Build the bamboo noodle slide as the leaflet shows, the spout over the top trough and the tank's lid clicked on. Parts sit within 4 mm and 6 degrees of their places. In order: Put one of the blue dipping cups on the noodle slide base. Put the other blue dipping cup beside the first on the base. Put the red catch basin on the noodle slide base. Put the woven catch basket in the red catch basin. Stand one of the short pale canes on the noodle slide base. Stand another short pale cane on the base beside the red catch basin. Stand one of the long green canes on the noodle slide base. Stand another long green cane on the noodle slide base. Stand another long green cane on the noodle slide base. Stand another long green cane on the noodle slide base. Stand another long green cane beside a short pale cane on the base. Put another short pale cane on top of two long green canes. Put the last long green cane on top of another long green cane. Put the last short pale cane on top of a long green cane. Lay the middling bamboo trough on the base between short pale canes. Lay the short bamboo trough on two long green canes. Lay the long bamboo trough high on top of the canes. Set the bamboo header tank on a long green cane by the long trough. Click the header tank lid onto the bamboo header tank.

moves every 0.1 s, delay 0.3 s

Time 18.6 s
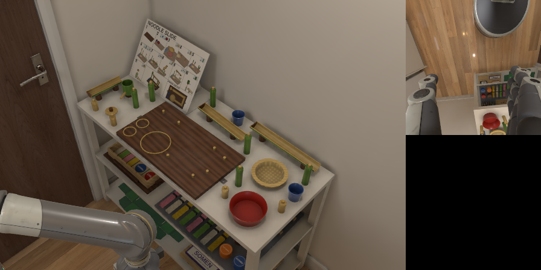C546 R455778377500600500444500583152t500408676i530590678m500590678r470590678e359685377

hold
B500500505
B500500519
R500500501 B500500537
B500500552
B500500561
R500500501 B500500562
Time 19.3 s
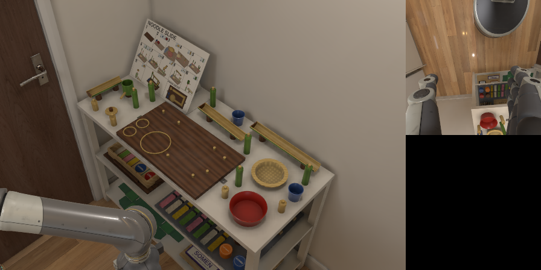C546 R455778382500600500441500581152t500408676i530590678m500590678r470590678e359685378

B500500558
B500500547
B500500532
R500499499 B500500514
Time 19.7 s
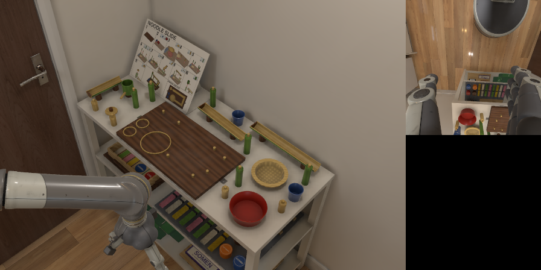C546 R449778410500600500426500568152t500408676i530590678m500590678r470590678e356685386

R500499498 B504500502
B512500497
R501501500 B521500496
B530500495
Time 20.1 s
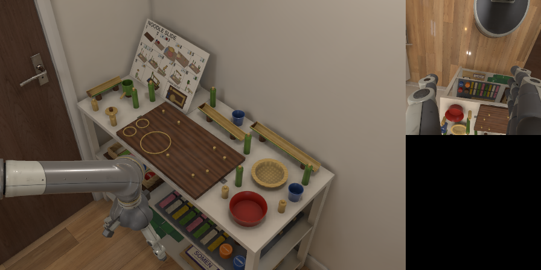C546 R446778417500600500422500563152t500408676i530590678m500590678r470590678e355685389

B538500493
B545500492
B551499491
B557499490
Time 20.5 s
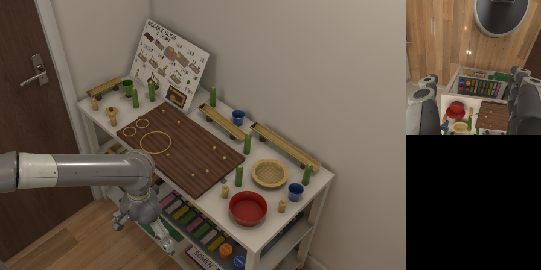C546 R455778425500600500423500564152t500408676i530590678m500590678r470590678e363685398

B562499491
B566500491
B568499490
B569499488
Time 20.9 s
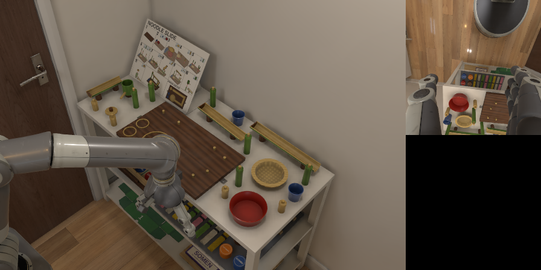C546 R470778437500600500425500566152t500408676i530590678m500590678r470590678e375685410

B568499489
B567499491
B565499490
B561500491
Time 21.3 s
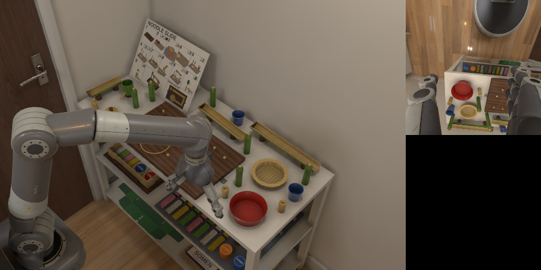C546 R492778456500600500427500569152t500408676i530590678m500590678r470590678e395685431

B556500492
B550500491
B543500492
B536500494
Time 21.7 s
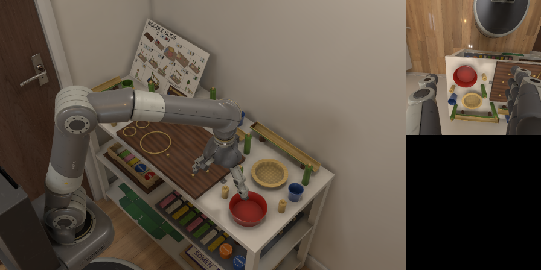C546 R514778474500600500429500571152t500408676i530590678m500590678r470590678e420685455

B528500495
B519500496
B510500498
hold
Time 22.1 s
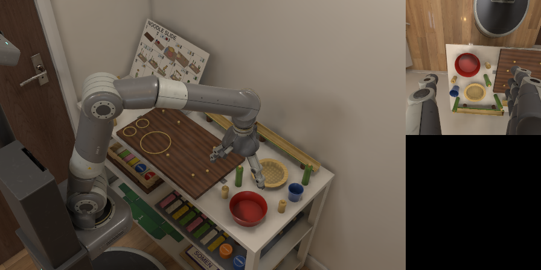C546 R526778482500600500431500572152t500408676i530590678m500590678r470590678e430685464

hold
hold
hold
R500494507t500504500i500496500m500496500r500496500
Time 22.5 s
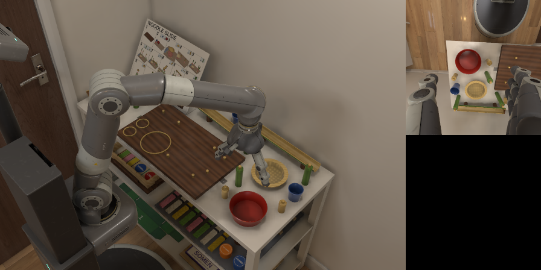C546 R529778484500600500431500572152t500408676i530590678m500590678r470590678e434685467

R500489515501501500500t500512500i500488500m500488500r500488500
R501493527501503499500
R502501536501504499500t500510499i500490499m500490499r500490499
R502508545502504499500t500508499i500490499m500490499r500490499
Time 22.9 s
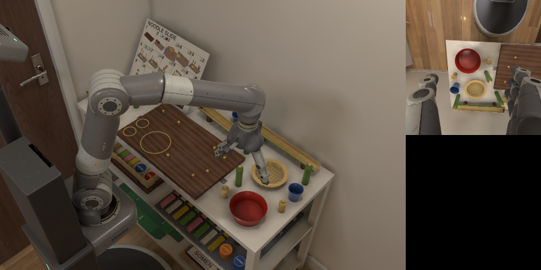C546 R529775487500600501431500573149t500412677i530585679m500585679r470585679e434685468

R502512548502504499500t500507500i500489500m500489500r500489500
R501515549502504499500t500506500i500488500m500488500r500488500
R502516549502505498500t500507500i500487500m500487500r500487500
R502517549502505498500t500507500i500488500m500488500r500488500
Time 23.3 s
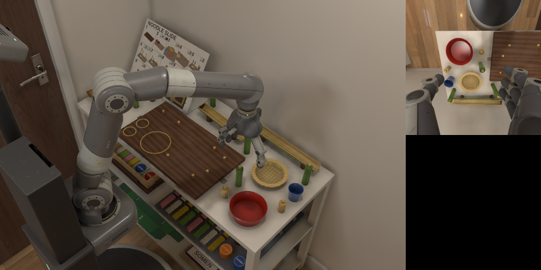C546 R530777503501600502436499577126t500423676i530572678m500572678r470572678e436686470

R501517550503504499500t500508499i500488500m500488500r500488500
R502517549503504498500t500509499i500488500m500488500r500488500
R502517548502504498500t500510500i500495500m500495500r500495500
R502517549502504498500t500511500i500495500m500495500r500495500
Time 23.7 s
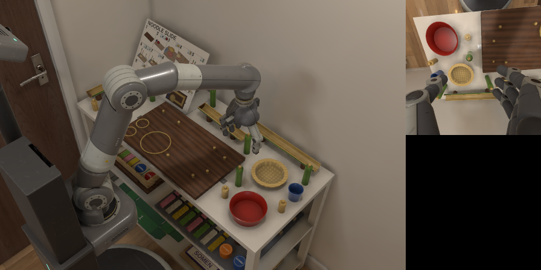C546 R531784524503600504441499581104t500430676i530557678m500557678r470557678e443689477

R502517549503505498500t500511500i500497500m500497500r500497500
R501517549503505498500t500511500
R502517549502504498500t500501500i500498500m500498500r500498500
R502517549502504498500t500508500i500494500m500494500r500494500
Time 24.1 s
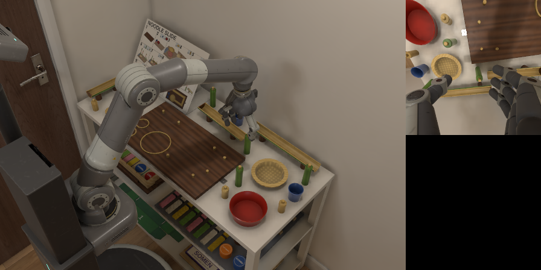C546 R533793549506600507448497585082t500443676i530548678m500548678r470548678e451696488

R502517549502504498500t500501500i500499500m500499500r500499500
R502517548502504498500t500509500i500496500m500496500r500496500
R502518548502504498500t500502500i500502500m500502500r500502500
R503518548503505498500t500501500
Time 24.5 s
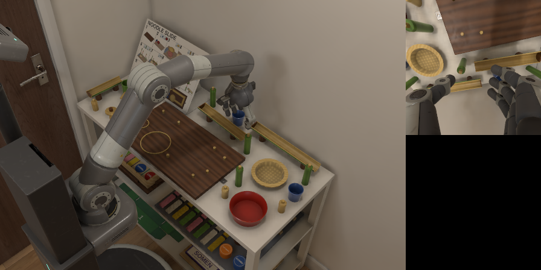C546 R534800570509599509454497589072t500450676i530544678m500544678r470544678e458704500

R503519546503504497500
R502519541502503497500
R502518534501503498500
R502515523501502499500
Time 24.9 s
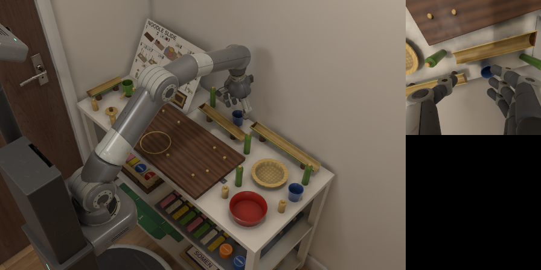C546 R535807589511599510459495591070t500452676i530545678m500545678r470545678e461713510

R501513513501501499500
R501507504
hold
hold
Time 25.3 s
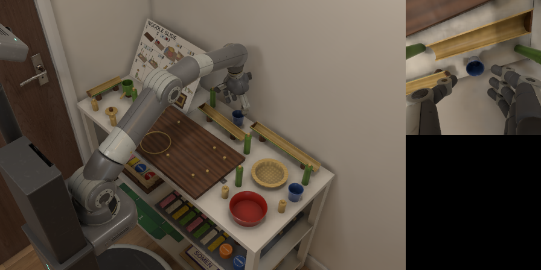C546 R536815602513599510463495593071t500452676i530546678m500546678r470546678e463725521

hold
R499508501
R499517502
R498525502
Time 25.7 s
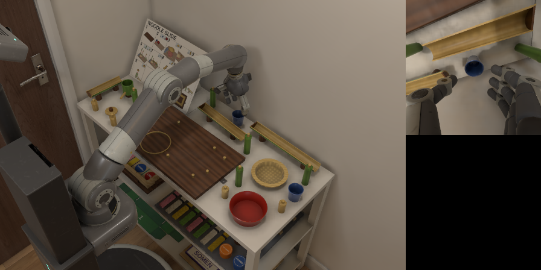C546 R536816603514598511463495593071t500452676i530546678m500546678r470546678e464726522

R498526502501500500500
R499522501
R500517500
R500512500
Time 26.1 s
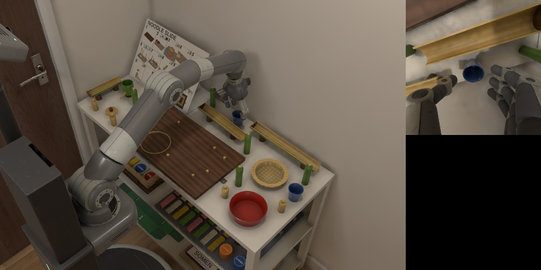C546 R535826604514598511463495593071t500452676i530546678m500546678r470546678e465729523

R500509500
hold
hold
R500500500
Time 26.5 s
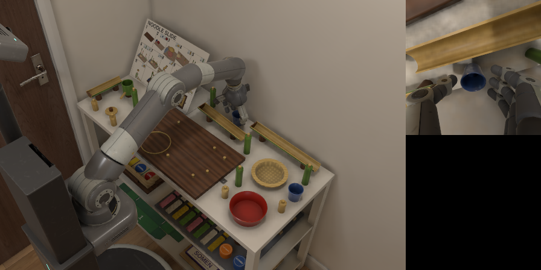C546 R535832604514598512463494593071t500452676i530546678m500546678r470546678e466731524

hold
hold
hold
Rt500508500i500492500m500492500r500492500
Rt500512500i500488500m500488500r500488500
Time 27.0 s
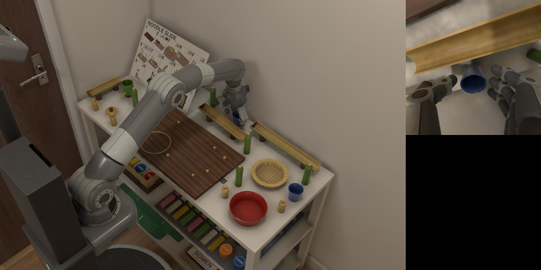C546 R535832603514598512463494593071t500452676i530546678m500546678r470546678e466731524

Rt500508500i500493500m500493500r500493500
Rt500507499i500497500m500497500r500497500
Rt500514497i500493499m500493499r500493499
Rt500520495i500490498m500490498r500490498
R500497500t500517496m500489498
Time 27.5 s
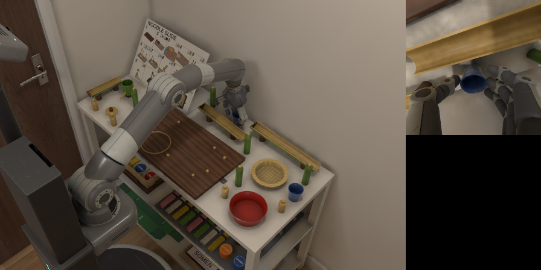C546 R535832603514598512463494593054t500460676i530537678m500538678r470537678e466731524

R500492500t500513497i500494499m500486498r500494499
R500486500t500508498i500498500m500487498r500497500
R500481499t500505499i500501500m500488498r500499500
R500480500t500503500i500503501m500490499r500501501
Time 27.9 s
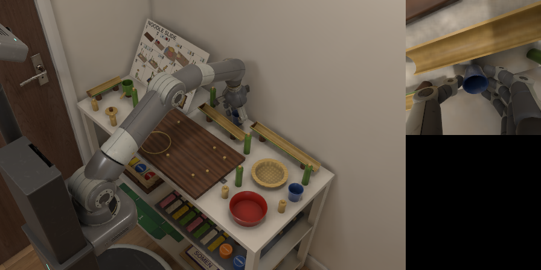C546 R535831604514598512463494593050t500467675i530528676m500540679r470530677e466730524

R500482500t500501500i500504501r500502501
R499488500t500501500m500491499
Rt500501500i500503501m500492499
Rt500501500m500494499r500501500
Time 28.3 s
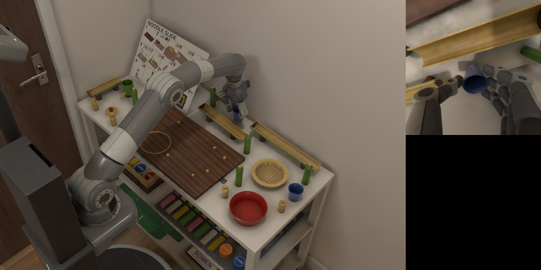C546 R535824604514598512463494593051t500466676i530529677m500540679r470531678e464728522

hold
Ri500501500r500501500
R498494499
R493486499500501500500
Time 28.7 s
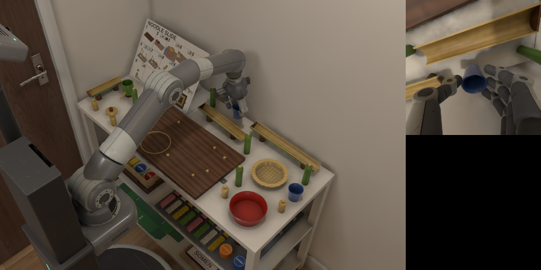C546 R535822603514598512463494593052t500463676i530532678m500538679r470532678e464727522

R482481499500502500500m500494499
R469483498500502500500
R460487497500503500500t500503499
R453491496499503500500
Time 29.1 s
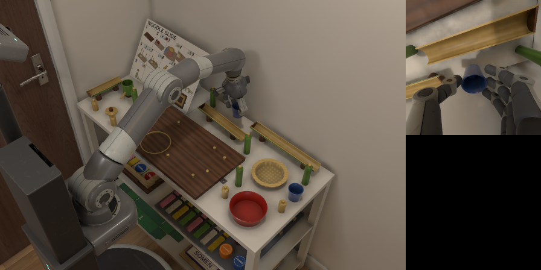C546 R534819603514598512463494593052t500463676i530532678m500538679r470532678e463725522

R450495496499503500500m500494499
R450498496500504500500m500493499
R450500496500504501500t500504500i500499500r500499500
R450501497499503501500
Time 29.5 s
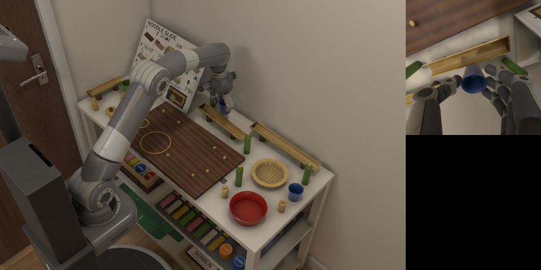C546 R517813603515598511467494594052t500463676i530533678m500538679r470532678e453713519

R450501497499503500500t500505499
R450501496500504500500
R450501496500504501500t500504499m500494499
R450501496499503501500t500502499i500501500m500495499r500501500
